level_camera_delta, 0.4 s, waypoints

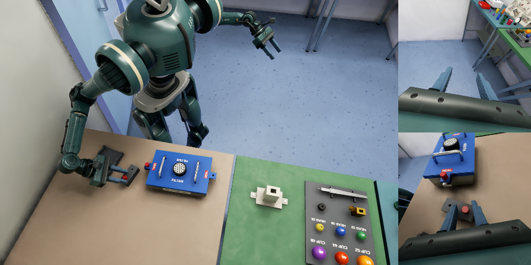R -330 938 412, 76 65 4, 5 0 -100, 32. L 352 836 1011, 65 57 -50, -61 -1 -79, 57. Base. Camera 1840, -2 83 55, 100 3 0

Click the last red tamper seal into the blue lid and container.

R499501500500500501468 L500499500 B500500500
